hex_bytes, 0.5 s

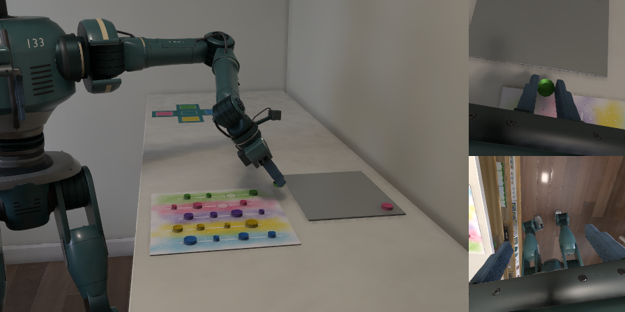R -446 229 880, 0 100 0, -90 0 -44, 110. L 107 455 1151, 58 81 3, 7 -1 -100, 25. Base. Camera 510, 0 33 95, 100 0 0

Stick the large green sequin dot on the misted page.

80080080080080080000035E74453491680C677D16800800800
